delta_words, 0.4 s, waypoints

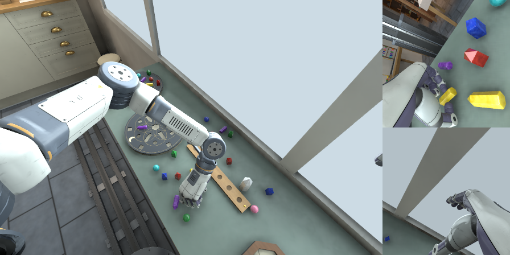R 338 236 155, 0 100 0, 81 0 59, 96, tips 15 -12 123, 21 106 124, 4 106 125, -13 107 122, -28 104 102. L 8 634 166, 18 94 -29, 79 4 61, 12, tips 16 -22 106, 19 -54 107, 6 -43 74, -10 -40 66, -21 -39 59. Camera 632, 0 79 61, 100 1 0

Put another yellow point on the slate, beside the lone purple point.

R right 0 L right 1 down 1 away 1 tipaway 0 close 4t500496499i500502499m500500497r500500497l500500498
